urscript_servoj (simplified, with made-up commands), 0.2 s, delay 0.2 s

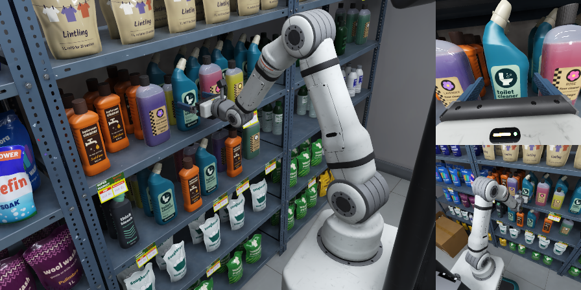R joints 15 21 123 -9 -54 6, 690 -143 470, 99 -14 -1, -14 -99 0, 110. Torso joints 592. Base. Camera -80 721 921, 54 -69 -49, -81 -58 -6
servoj([0.2680, 0.3645, 2.1549, -0.1590, -0.9496, 0.0965])
rq_move(0)
set_torso([0.592])
set_base([0.000, 0.000, 0.0000])

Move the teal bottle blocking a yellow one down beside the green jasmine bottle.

servoj([0.2586, 0.4342, 2.0328, -0.1525, -0.8963, 0.0997])
